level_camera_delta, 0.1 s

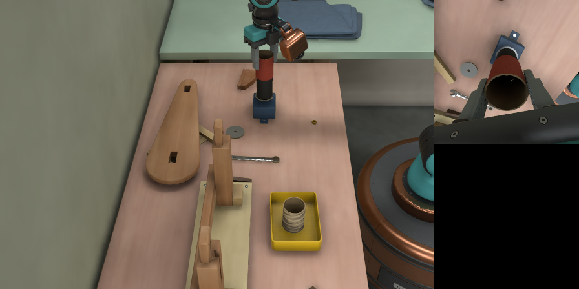R 86 867 1292, 0 100 0, 84 0 55, 51. Camera 1050, -4 67 74, 100 6 0

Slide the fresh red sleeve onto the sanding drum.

R500521500500500500498
